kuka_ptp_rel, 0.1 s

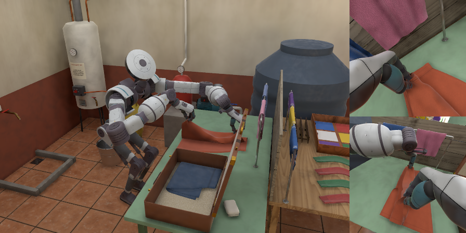R joints 124 55 -71 134 74 -71 78, 600 -41 193, -9 38 -92, 98 20 -1, 0, tips 20 45 154, 29 63 155, 6 65 153. L joints 121 30 -78 86 51 -83 65, 930 83 92, 0 0 -100, -98 -18 0, 0, tips 21 -43 154, 29 -62 155, 7 -60 153. Torso joints 275. Base. Camera 1442 -1709 1114, -45 78 -44, 87 49 -2

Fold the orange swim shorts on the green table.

R: PTP_REL {A1 0.93, A2 -2.00, A3 0.19, A4 -0.40, A5 0.19, A6 -1.39, A7 0.66}
L: PTP_REL {A1 0.24, A2 0.44, A3 0.29, A4 0.08, A5 0.31, A6 -0.13, A7 -0.51}
